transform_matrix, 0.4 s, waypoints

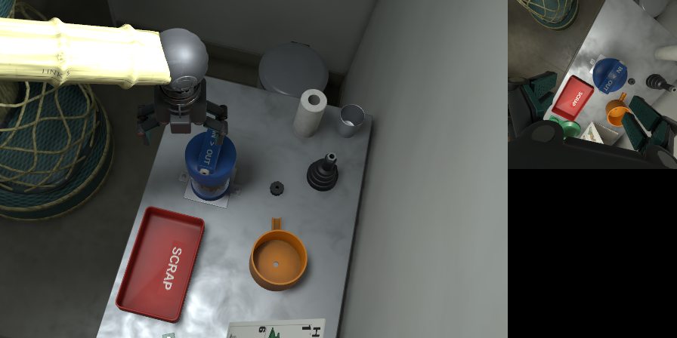R 742 -211 295, 0 0 -100, 92 40 0, 112. Base. Camera 961 -616 1213, -8 39 -92, 93 36 7
matrix: -0.397 0.918 -0.003 0.742 0.918 0.397 0.000 -0.211 0.001 -0.003 -1.000 0.295; gripper: 0.112
base: 0.000 0.000 0.000

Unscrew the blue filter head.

matrix: -0.140 0.990 0.003 0.763 0.990 0.140 0.007 -0.183 0.007 0.004 -1.000 0.279
base: 0.000 0.000 0.001
